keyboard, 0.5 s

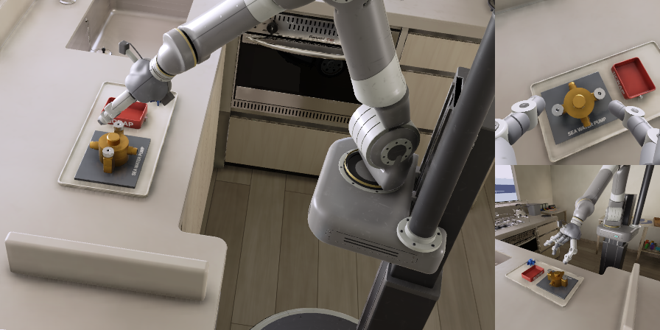R -190 966 1270, -53 81 25, 49 5 87, 88, tips 0 -57 176, 30 122 159, 0 54 178, -30 122 159. Camera 1150, 7 66 75, 99 -11 0

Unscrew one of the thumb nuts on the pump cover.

> a8 f5 w31 k20 e30 l2 x16 thumb 0 11 0 index 0 -2 2 middle 0 -12 0 ring 0 -1 2
